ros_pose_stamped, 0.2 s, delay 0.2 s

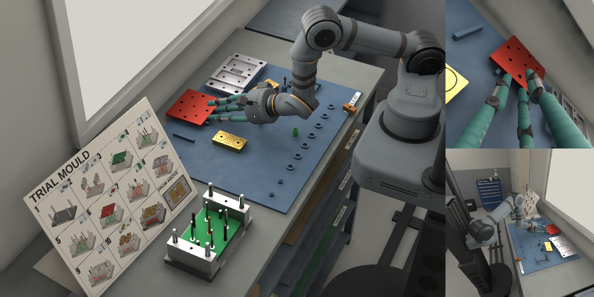R 617 -2 39, 91 -2 -42, 42 -2 91, 31. Base. Camera -127 1411 1331, 34 -66 -67, -89 -45 -1
pose: {position: {x: 0.6167, y: -0.0017, z: 0.0386}, orientation: {x: 0.606, y: 0.586, z: 0.380, w: 0.381}}
gripper: {position: 0.0310}
base: {forward: 0.0000, left: 0.0000, turn_left: 0.000}

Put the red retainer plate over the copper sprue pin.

pose: {position: {x: 0.6184, y: -0.0014, z: 0.0378}, orientation: {x: 0.606, y: 0.586, z: 0.380, w: 0.380}}
